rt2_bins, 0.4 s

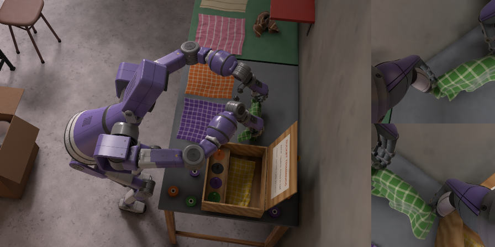R 662 97 878, 0 -1 -100, 100 0 0, 0, tips 9 46 120, 22 48 125, 4 60 123, -12 48 121. L 675 271 882, 0 0 -100, -100 0 0, 0, tips 17 -47 121, 19 -58 125, 4 -54 124, -12 -51 121. Base. Camera 481 -859 2583, -7 49 -87, 99 14 -1

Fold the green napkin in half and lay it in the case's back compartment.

0 141 129 94 128 128 128 255 128 128 128 128 128 128 128 128 128 128 128 128 155 127 93 128 128 128 255 128 128 128 128 128 128 128 128 128 128 128 128 128 128 128
